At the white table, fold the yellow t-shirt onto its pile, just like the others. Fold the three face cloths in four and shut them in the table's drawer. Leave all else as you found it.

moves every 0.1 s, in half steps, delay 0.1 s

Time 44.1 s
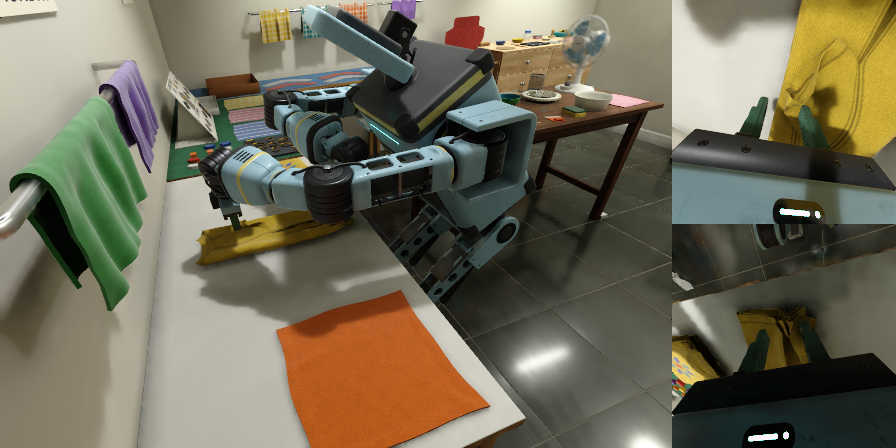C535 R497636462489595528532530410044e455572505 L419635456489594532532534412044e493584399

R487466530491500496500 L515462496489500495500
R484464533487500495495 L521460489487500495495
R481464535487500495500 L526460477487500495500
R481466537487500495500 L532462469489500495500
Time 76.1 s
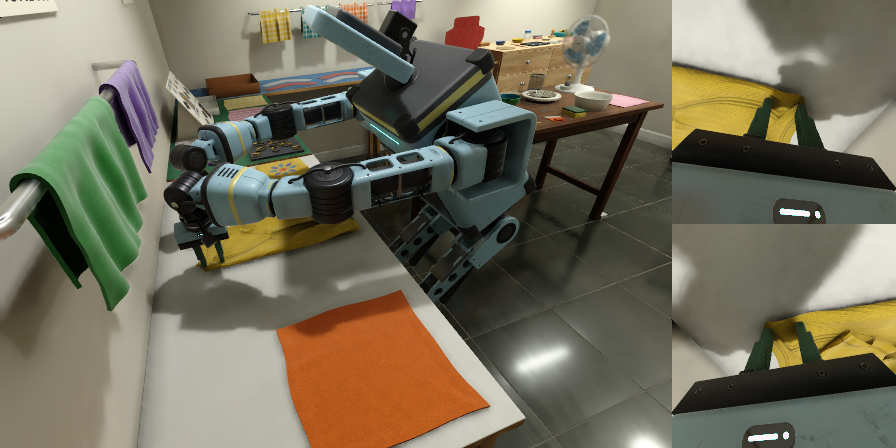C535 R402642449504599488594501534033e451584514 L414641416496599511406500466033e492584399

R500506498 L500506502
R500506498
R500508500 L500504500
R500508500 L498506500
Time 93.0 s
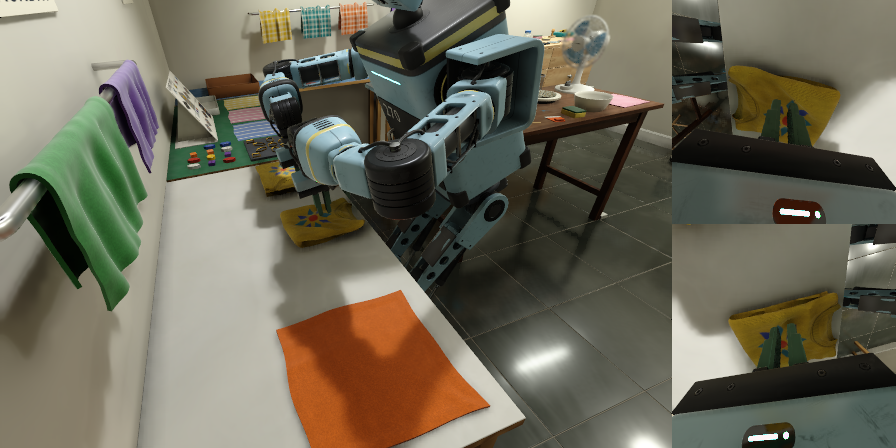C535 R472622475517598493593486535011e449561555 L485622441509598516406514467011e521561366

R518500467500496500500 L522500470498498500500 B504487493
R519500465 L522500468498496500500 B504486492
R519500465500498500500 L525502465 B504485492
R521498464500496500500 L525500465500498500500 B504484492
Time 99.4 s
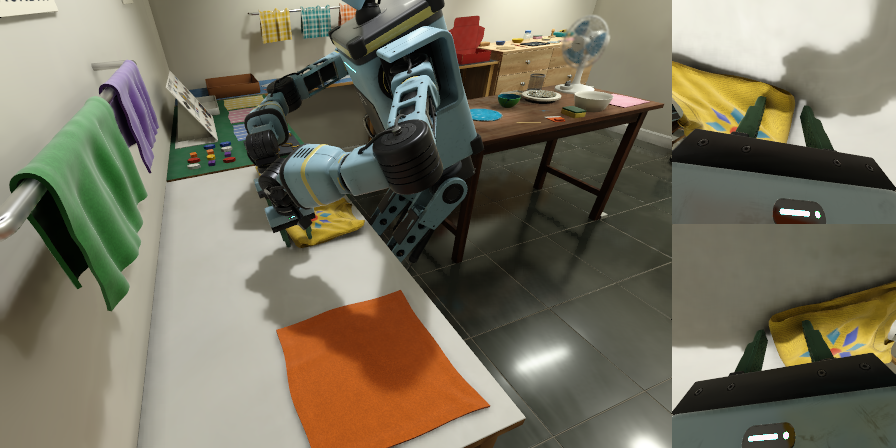C535 R456640465519597485593487533050e452573549 L467640435506597524407514467049e527561385

R502506499 L502504500
R502506500 L500504500
R500506500
R500506498 L500502502
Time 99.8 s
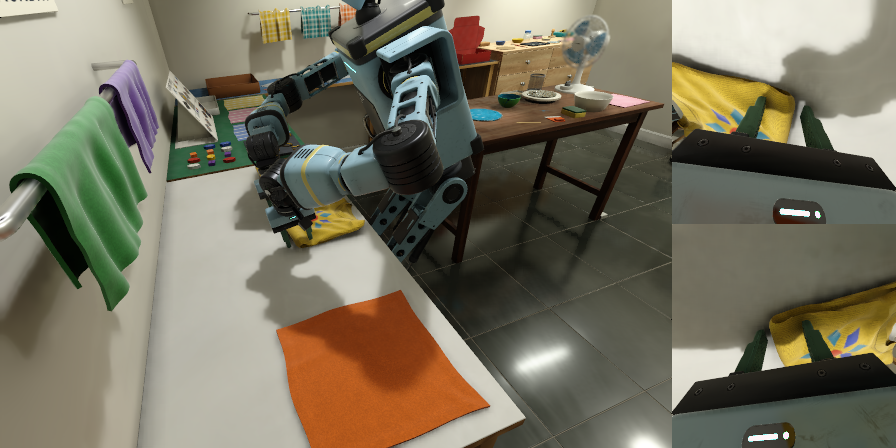C535 R456641465519597485593487533050e452574549 L467641435506597524407514467049e527561385

R500506498 L500504502
R502506499
R500504500 L500502500
L500502500
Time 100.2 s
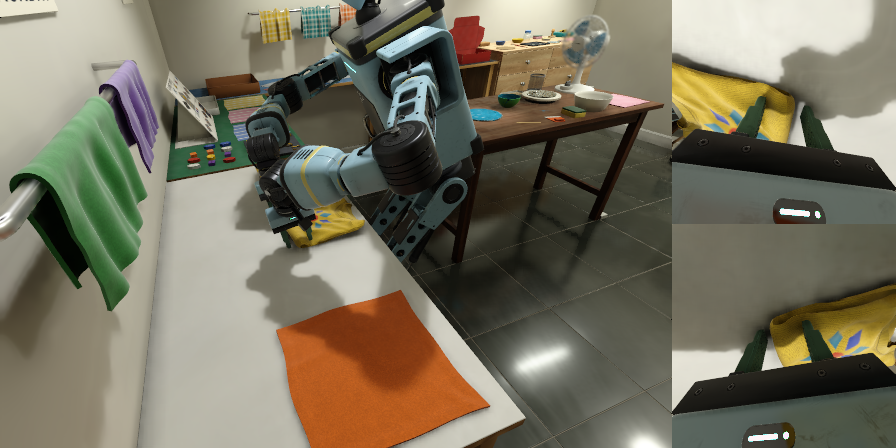C535 R456642465519597485593487533050e453575549 L467641435506597524407514467049e526562385

R500504500500500500495 L500504500500500500496
L500504500
R500506500
L500504500
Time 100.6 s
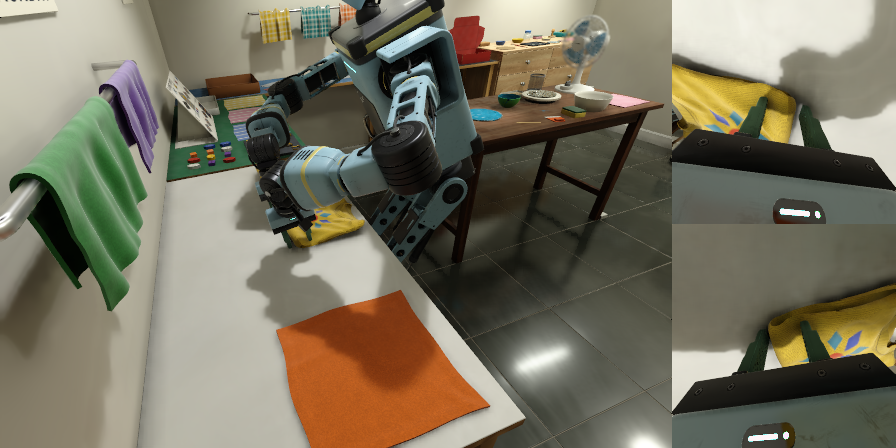C535 R457642465520597485593486534045e453575549 L467642435506597524407514467046e526562385

R498506500500502500495 L500504500500500500495
hold
R498506500500500500494 L498504500500500500495
hold
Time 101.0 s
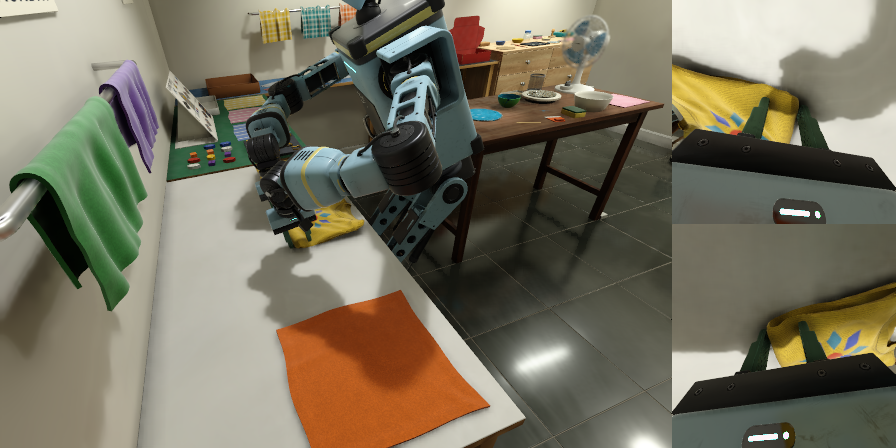C535 R457642465520597485593486533035e453575548 L467642435506597524407514467036e526562385

hold
L498504500
R498506500500500502495 L498504500500500500494
hold
L498506500
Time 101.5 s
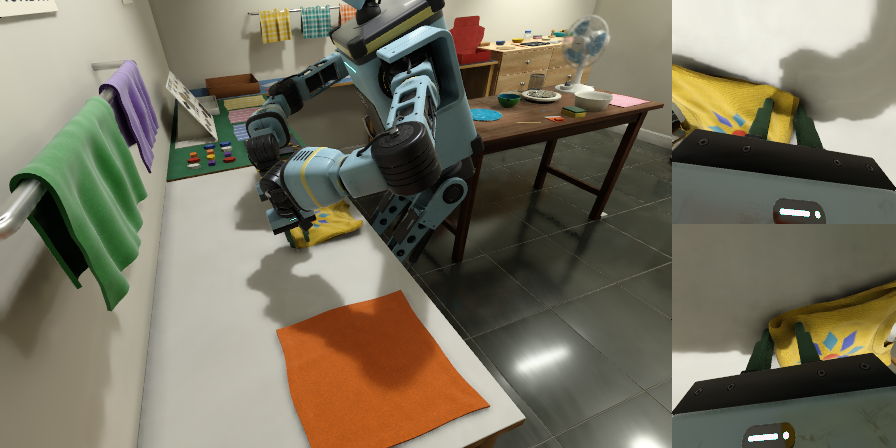C535 R457642465520597485593486534030e453575548 L467642435506597524407514467031e526562385

hold
R496506499500502502495 L500504500500498502495
hold
hold
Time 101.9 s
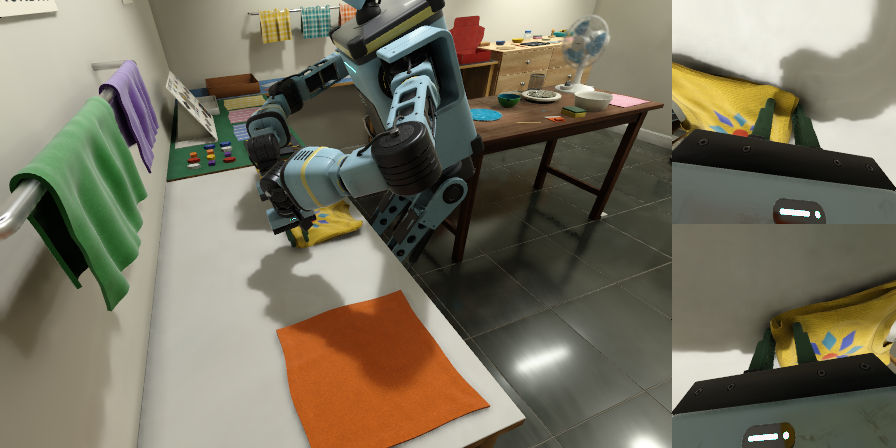C535 R457642464520597485593486533026e453575548 L467642436506597524407514466026e526562385

hold
R496506501500500500495 L498506500500500500495
hold
hold
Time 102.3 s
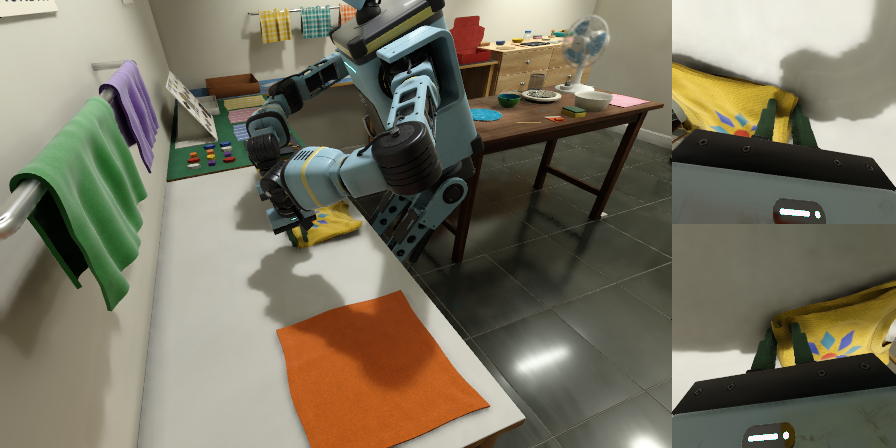C535 R457642464520597485593486533022e453575548 L467642436506597524407514466022e526562385

L499504498
R496508501500500502495 L499504498500500502495
hold
hold
R498506501 L498506500500500500500
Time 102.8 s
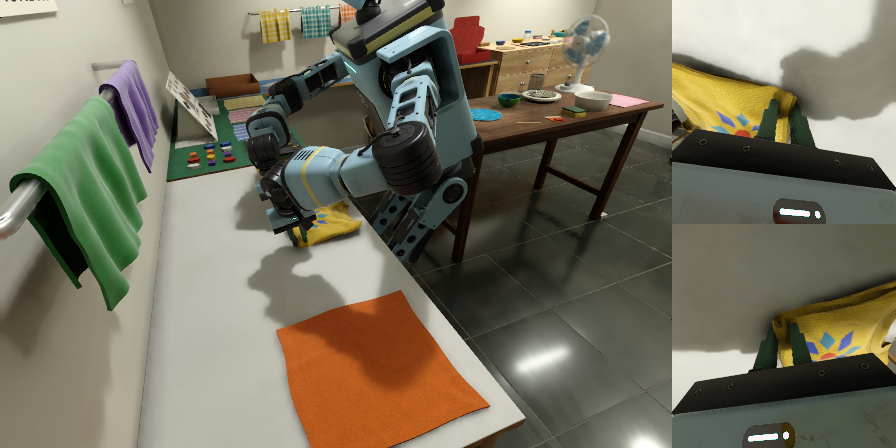C535 R457642464520597484593486533018e453575549 L467642436506597524407514466018e526562385

R498506501502500500494 L498506500500500500494
hold
R498508500500500500493 L499506498
R498508500500500500493
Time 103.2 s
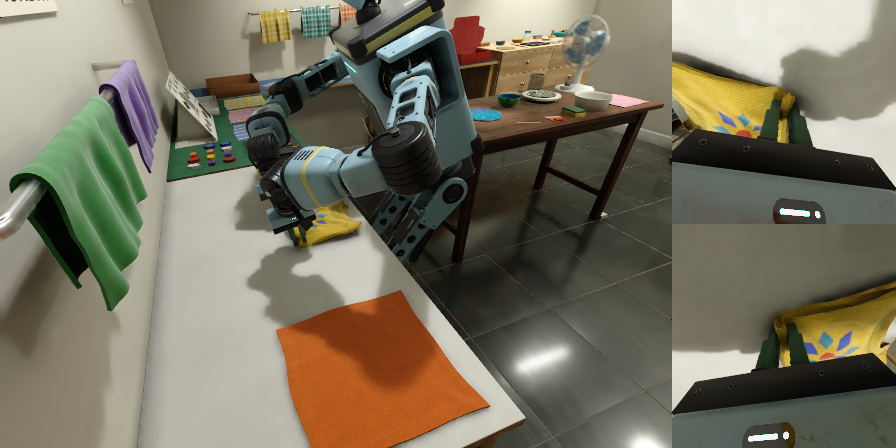C535 R457642464520597485593486533009e453575548 L467642436506597525407514467014e526562385

L499506498500500500495
R498506500
R499502498 L498502500
hold
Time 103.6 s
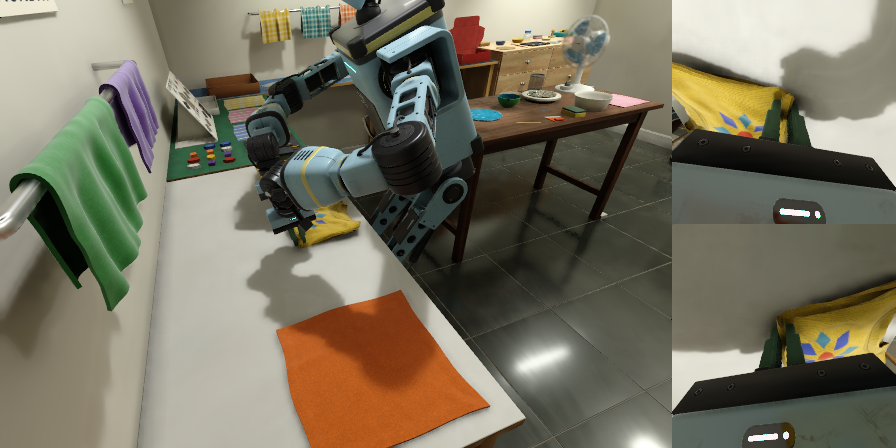C535 R457642465520597485593486534008e453575548 L467642436506597525407514467011e526562385

R498504500500500500505
hold
R500502500500500500496
hold
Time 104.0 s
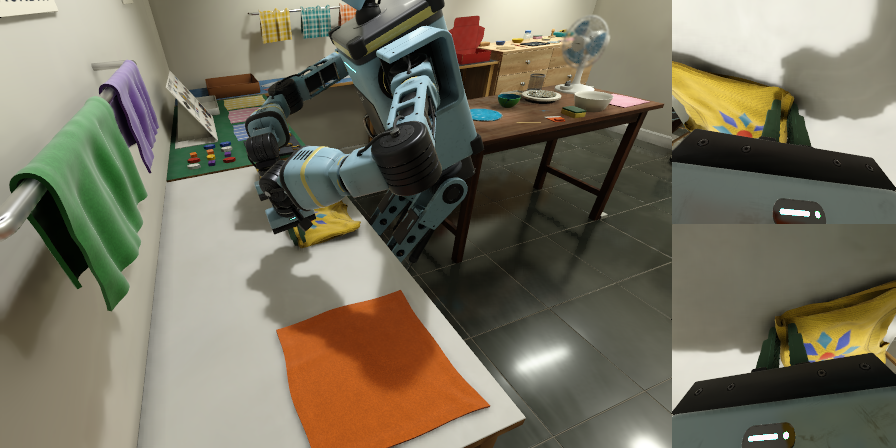C535 R456642464520597485593486534012e453575548 L467642436506597525407514467011e526562385

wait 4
R500502500500500500495 L500504500500500500495
R498502500500500500495 L500504500500500500495
L500504498500500500495
R498504500
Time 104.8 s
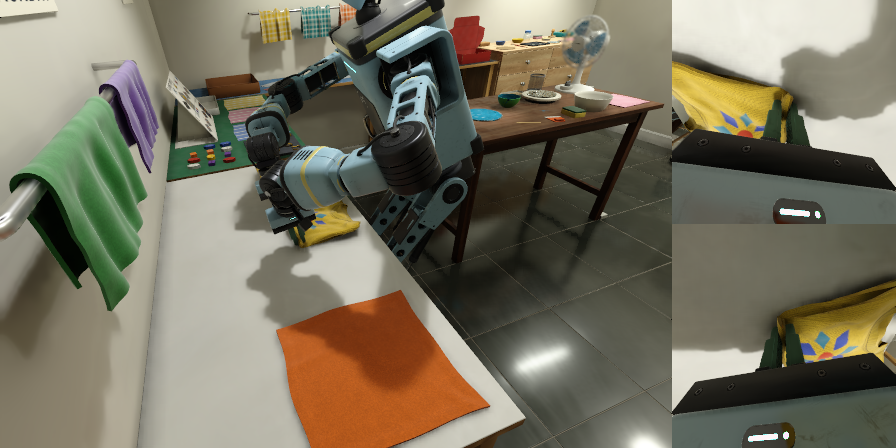C535 R457641464520597485593486534007e453575548 L467642436506597525407514467009e526562385

hold
hold
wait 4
R500494502500500502500 L502492500498500501500
R500484502 L502482500
